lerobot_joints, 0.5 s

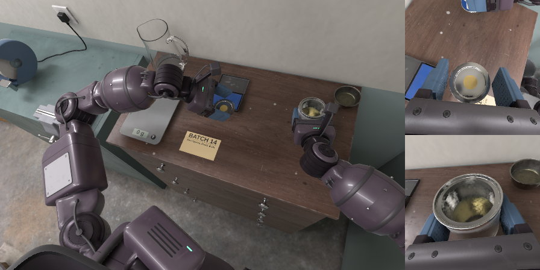R joints 86 85 -47 128 -150 55 73, 748 -219 1028, 90 23 -37, 23 -97 -4, 71. L joints 113 67 -54 113 -78 55 -1, 674 15 1108, 19 -74 -64, -97 -24 -1, 69. Torso joints 98. Camera 334 -170 1713, 34 31 -89, 36 -92 -18
{"right_j1.pos": 86.2, "right_j2.pos": 84.5, "right_j3.pos": -47.4, "right_j4.pos": 127.6, "right_j5.pos": -150.3, "right_j6.pos": 54.9, "right_j7.pos": 73.3, "right_grip.pos": 76, "left_j1.pos": 113.3, "left_j2.pos": 66.6, "left_j3.pos": -54.2, "left_j4.pos": 113.2, "left_j5.pos": -78.1, "left_j6.pos": 55.1, "left_j7.pos": -1.4, "left_grip.pos": 73, "t1.pos": 98.4}

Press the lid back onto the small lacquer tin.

{"right_j1.pos": 86.8, "right_j2.pos": 81.3, "right_j3.pos": -50.5, "right_j4.pos": 128.5, "right_j5.pos": -149.4, "right_j6.pos": 37.8, "right_j7.pos": 65.5, "right_grip.pos": 65, "left_j1.pos": 113.0, "left_j2.pos": 66.6, "left_j3.pos": -54.3, "left_j4.pos": 113.2, "left_j5.pos": -78.1, "left_j6.pos": 55.0, "left_j7.pos": -1.5, "left_grip.pos": 62, "t1.pos": 99.5}
